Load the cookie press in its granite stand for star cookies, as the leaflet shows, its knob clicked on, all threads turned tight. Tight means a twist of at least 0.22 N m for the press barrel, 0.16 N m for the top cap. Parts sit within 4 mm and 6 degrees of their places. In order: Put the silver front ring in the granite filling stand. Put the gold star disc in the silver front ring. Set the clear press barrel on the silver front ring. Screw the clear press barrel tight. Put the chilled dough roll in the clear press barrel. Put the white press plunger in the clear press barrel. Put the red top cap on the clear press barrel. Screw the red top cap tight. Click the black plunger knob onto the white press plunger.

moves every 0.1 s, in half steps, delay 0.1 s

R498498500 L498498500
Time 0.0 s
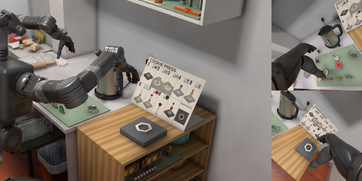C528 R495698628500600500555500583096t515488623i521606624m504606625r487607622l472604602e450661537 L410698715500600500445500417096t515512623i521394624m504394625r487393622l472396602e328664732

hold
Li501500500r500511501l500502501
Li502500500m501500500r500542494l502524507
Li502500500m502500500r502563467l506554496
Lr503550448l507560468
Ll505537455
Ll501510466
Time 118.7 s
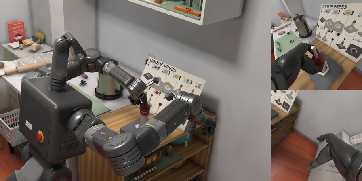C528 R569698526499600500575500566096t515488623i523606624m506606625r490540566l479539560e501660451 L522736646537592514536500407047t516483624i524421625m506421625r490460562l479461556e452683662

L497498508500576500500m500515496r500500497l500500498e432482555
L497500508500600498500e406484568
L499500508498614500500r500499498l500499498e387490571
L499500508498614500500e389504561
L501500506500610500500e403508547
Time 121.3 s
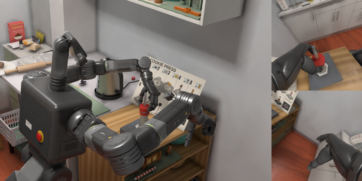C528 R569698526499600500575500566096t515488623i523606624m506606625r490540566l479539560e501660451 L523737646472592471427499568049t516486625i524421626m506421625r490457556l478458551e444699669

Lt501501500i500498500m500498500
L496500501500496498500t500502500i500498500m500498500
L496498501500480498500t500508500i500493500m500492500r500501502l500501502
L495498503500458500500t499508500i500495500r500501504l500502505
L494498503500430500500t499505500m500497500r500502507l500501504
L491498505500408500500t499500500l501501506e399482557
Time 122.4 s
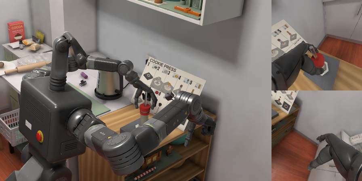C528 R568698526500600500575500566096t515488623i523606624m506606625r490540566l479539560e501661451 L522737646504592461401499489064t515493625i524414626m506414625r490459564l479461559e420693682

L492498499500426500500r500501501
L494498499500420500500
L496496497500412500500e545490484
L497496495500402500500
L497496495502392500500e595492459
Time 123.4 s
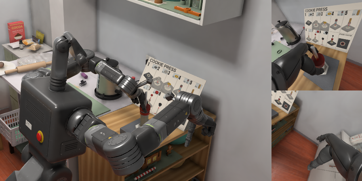C528 R569698526499600500575501566096t515488623i523606624m506606625r490540566l479539560e501661451 L522737646541591504510499401064t515493625i524414626m506414625r490460566l479461560e446688669

L496500497500470502500
hold
hold
hold
Lm500502500
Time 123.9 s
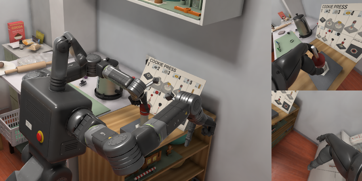C528 R568698526499600500575500566096t515488623i523606624m506606625r490540566l479539560e501660451 L522737646538592514536500407064t515493625i524414626m506414625r490460566l479461560e452690663

Lt500497500i500504500m500505500
hold
Lt500497500i500504500m500505500
Lt500497500i500505500m500505500
Lt500497500i500505500m501500500
Lt500497500i500505500
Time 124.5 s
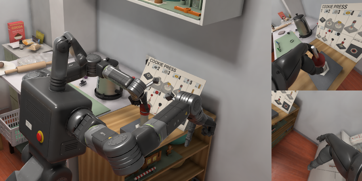C528 R569698526499600500575500566096t515488623i523606624m506606625r490540566l479539560e501660451 L522737646537592514536500407055t515490625i524419626m506420625r490460566l479461560e452690663

Lt500496500i500500499m500498500
hold
Lt500493499i499506499m500504499l500500499
Lt501484498i499513499m500510498r500500497l500500498
Lt502474494i498518497m500514496l501500497
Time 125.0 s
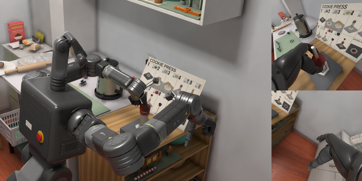C528 R569698526499600500575500566096t515488623i523606624m506606625r490540566l479539560e501661451 L522737646537592514536500407051t515486625i524420625m506419625r490460566l479461559e452690663

Lt502473494m499512497r500500497
L498498502500516500500t502471493i498518497m500514497r500500497l501499497
L497498504500536500500r500500497e470484526
L497498506500568500500r500500497l500500498
L497498508498594500500r500500497l500500498
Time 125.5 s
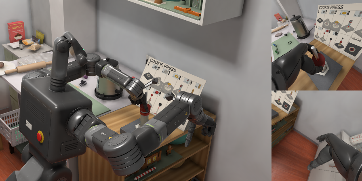C528 R569698526499600500575500566096t515488623i523606624m506606625r490540566l479539560e501660451 L522737646539592509522500402047t515485624i524423626m506422625r490460561l479460555e447688668

L497500508498610500500e391492572
L499500508498616500500r500499498l500499498e386494565
L499500504500612500500e398498549
L502500502500604500500e416496535
L502500502498594500500t503472493r499499499l500499499
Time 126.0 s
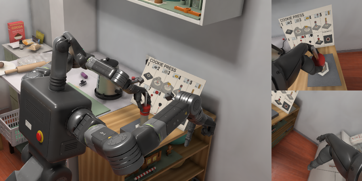C528 R568698526499600500575500566096t515488623i523606624m506606625r490540566l479539560e501661451 L522737646532592478444499417047t515485624i524423626m506422625r491460558l479460552e426686680

L502500502498584500500e466492511
L502502502498574500500
L502500502498572500500r500499499
L504500503498570500500
L504500501498572500500e530562490
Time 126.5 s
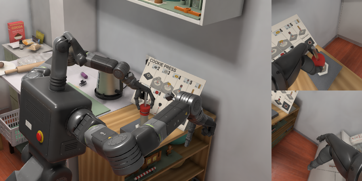C528 R569698526499600500575500566096t515488623i523606624m506606625r490540566l479539560e501661451 L522737646510592463404500473047t515485624i525423626m507422625r490459557l478459551e419686682

L504500499498576500500e547582480
L502500498498588500500e571578465
L503500496500598500500
L501500496500592500500
L501500496500572500500
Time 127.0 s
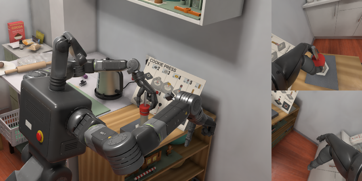C528 R569698526500600500575500566096t515488623i523606624m506606625r490540566l479539560e501660451 L523737646484592464408499540047t515485624i524423626m506423625r490458556l478459551e432701676

L496498497500542500500
L496498499500518500500
hold
hold
hold
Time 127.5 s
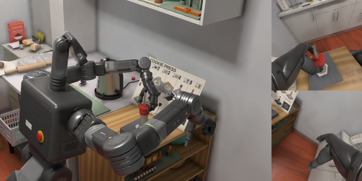C528 R568698526500600500575500566096t515488623i523606624m506606625r490540566l479539560e501660451 L522737646472591470427500568047t516485624i524424626m506423625r490458556l478459551e444700669

Lt502475495i498515497m499511497r500499500
Lt501489499i499506499m500505499
Lt500501500i500499500m501500500r500501500
Lt500501500i500499500m501499500r500501500
Lt500501500i500498500m500498500
L498500500500496500500t500501500i500498500m500498500
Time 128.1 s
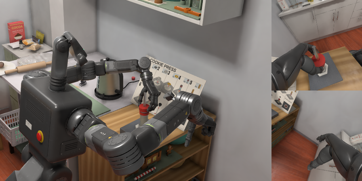C528 R569698526499600500575500566096t515488623i523606624m506606625r490540566l479539560e501660451 L522737646472592471427500568052t516488624i524422626m507421625r490458556l478459551e444700669

L496498501500480500500t500504500i500495500m500495500
L495498503500458498500t500507500i500492500m500491500r500501502l500501504
L491498505502428498500t500505500m500493500r500501506l500501503e412500554
L492498503502406500500t500502500i499497500m500497500r500501505l501503504e397480558
L490496503500404500500t500499500m500501500l501501504e407462548
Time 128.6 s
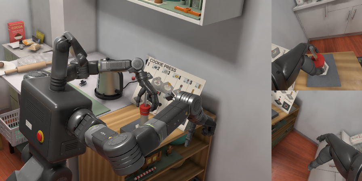C528 R568698526499600500575500566096t515488623i523606624m506606625r490540566l479539560e501660451 L522737647487592463405498531066t515494624i524413626m507413625r490460561l478460555e429700678

L492496499498414498500r500500502l500501504
L494496499498420498500r500500502
L494500497498424500500r500500502l500500502e472452510
L492498499500426500500r500500502
L492498499500426500500r500500502
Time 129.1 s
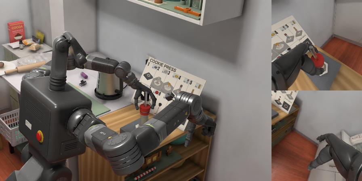C528 R569698526499600500575500566096t515488623i523606624m506606625r490540566l479539560e501660451 L522737646511592462404499471064t515493624i524414626m507414625r490460564l478461559e419692683

L494498499500420500500
L496496497500408500500
L497496495500398500500e572494474
L497496494500390498500
L497498494502386500500e613498441
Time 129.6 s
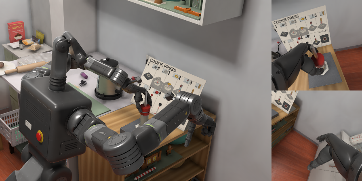C528 R568698526499600500575501566096t515488623i523606624m506606625r490540566l479539560e501660451 L522737646534592479449499414064t515493624i523414626m507414625r490460566l478461560e425688680

L497496494502382500500
L497498494502394502500e607510424
L497500494500414502500
L496498497500444502500e553496453
L496498499500472502500
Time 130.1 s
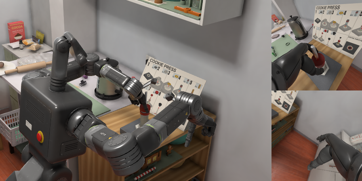C528 R569698526499600500575501566096t515488623i523606624m506606625r490540566l479539560e501661451 L522737646538592513533499406064t515493624i523414626m507414625r490460566l478461560e451690664

hold
hold
hold
Lt500498500i500501500m500502500
Lt500495500i500504500m500505500
hold
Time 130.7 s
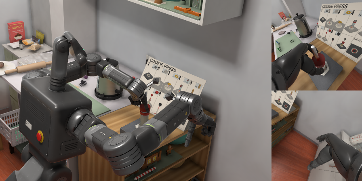C528 R569698526499600500575500566096t515488623i523606624m506606625r490540566l479539560e501660451 L522737646537592514537500407062t515492624i523414626m507415625r490460566l478461560e452689663

Lt500495500i500504500m500505500
L498498500t500496500i500505500m500505500
Lt500496500m500505500
Lt499496500i500505500m500499500
Lt500492499m500503499
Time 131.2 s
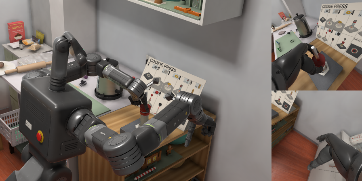C528 R569698526499600500575500566096t515488623i523606624m506606625r490540566l479539560e501660451 L522737646537592514537500407051t515486625i524421626m507420625r490460566l478461560e453689663

Lt501481497i499508499m499509498r500500497l501500497
Lt502471493i499514497m499515496
L498498500500502498500t502473494r500500497
L498498502500518498500t502471493i499516497m500516496r500500497l501500497
L497498504500538500500
L497498508500570500500r500500497e438484552
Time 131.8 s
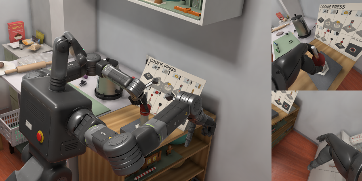C528 R569698526499600500575500566096t515488623i523606624m506606625r490540566l479539560e501660451 L522737646539592510526500403047t516484624i524422625m506422625r490460561l479461555e450688665

L497498508500596500500r500500497l500500498e410482568
L497500508500612500500e391488572
L499500508500614500500e386498563
L501500506498610500500r499499499l500499499e398504549
L501500504498602500500e421496531
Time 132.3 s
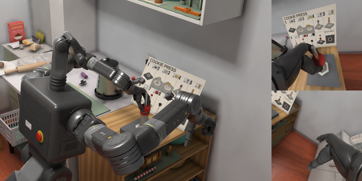C528 R568698526500600500575500566096t515488623i523606624m506606625r490540566l479539560e501660451 L522737646533592480450499413047t516484624i524422625m506422625r491460558l479461553e431686678

L504500503498594500500
L504500503498584498500i498515498r500499499l500499499e468492510
L504502503498574498500
L502500502498570498500
L502500502498570500500r500499499l500499499
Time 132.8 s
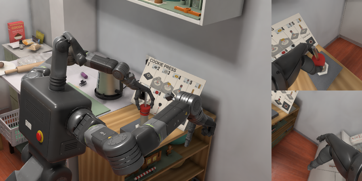C528 R569698526499600500575500566096t515488623i523606624m506606625r490540566l479539560e501660451 L522737646512592463405499468047t516484624i524422625m506422625r490459557l478459552e419685682

L504500501498570500500e529562492
L504500499500572500500e545580482
L503500496500584500500e569576467
L503500496498598500500
L503500494498592500500
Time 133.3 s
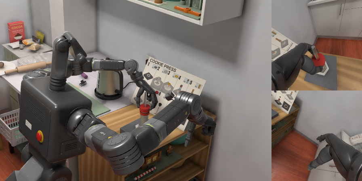C528 R569698526500600500575500566096t515488623i523606624m506606625r490540566l479539560e501661451 L522737646487592463405499530047t516484624i524422626m506423625r490458556l478458551e427698679

L501500494498572498500
L497500495500544498500
hold
hold
hold
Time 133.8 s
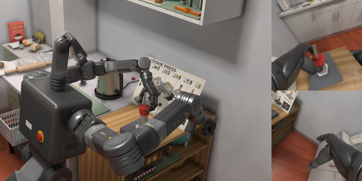C528 R569698526499600500575500566096t515488623i523606624m506606625r490540566l479539560e501660451 L522737646473592471427500568047t517484624i524422626m506423625r490458556l478458551e444700670

hold
Lt499482497i499509499m501508499r500499500
L498500502t500497500i500502500m500502500r500499500
Lt500501500i500499500m500499500r500501500
Lt500501500i500498500m500499500r500501500
Lt500501500i500498500m500498500
L498500500500496500500t500502500i500498500m500497500
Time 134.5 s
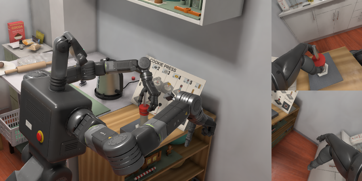C528 R569698526499600500575500566096t515488623i523606624m506606625r490540566l479539560e501660451 L523737646473592471427500568052t517487625i524420626m506421625r490458556l478458551e444700669

L496498501500480500500t500507500i500494500m500492500r500501502l500501502
L496498501500458500500t499506500m500491500r500501506l500501503
L493496505500428500500m500496500l501502506e414498553
L492498503502406500500t499501500l500501504e399478557
L490498503500404500500r500500502l500500503e405460547
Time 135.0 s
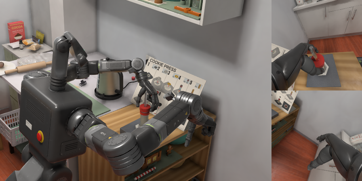C528 R569698526499600500575500566096t515488623i523606624m506606625r490540566l479539560e501660451 L523738646484592464408499539065t516494625i524414626m506413625r490460562l478460555e435701675

L490496499500416498500t499499500r500500502l500500502
L492498499498422500500
L494498499500426500500r500500502e472452510
L494498499498426500500r500500502l501500501
L494496499500426500500
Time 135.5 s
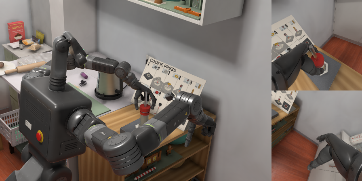C528 R569698526499600500575500566096t515488623i523606624m506606625r490540566l479539560e501660451 L522737646513592463406499466064t515493625i524414626m506413625r490460565l478460558e418689683

L492500497500420500500r500500501
L494498497500410498500l500501501
L496498497500398498500e568496475
L497496495500390500500
L497496494502386500500e615494441
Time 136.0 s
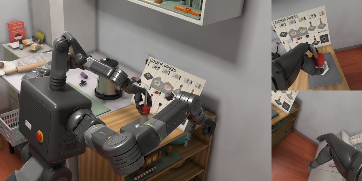C528 R568698526499600500575501566096t515488623i523606624m506606625r490540566l479539560e501660451 L522737646534591478448499415064t515493625i524414626m506413625r490460566l479461560e425688681

L497498492502382500500
L499498494502390502500e610510422
L497498494500412502500
L497498495500440502500
L496500497500470502500
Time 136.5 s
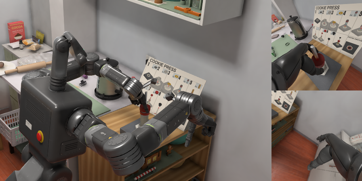C528 R569698526499600500575500566096t515488623i523606624m506606625r490540566l479539560e501660451 L522737646539591511529499404064t515493625i524414626m506413625r490460566l479461560e449689666

hold
L496498501
hold
Li500501500m500502501
Lt500496500i500504500m500505501
Lm501505500
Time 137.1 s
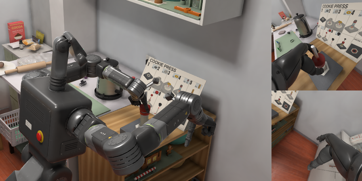C528 R568698526499600500575500566096t515488623i523606624m506606625r490540566l479539560e501660451 L522737646537592514537500407064t515493625i524414626m506414625r490460566l479461560e453691663

Lt500496500i500504500m501505500
Lt500496500i500505500m500506500
Lt500496500m500501500
Lt500496500i500505500
Lt500498499i499502499m500503499
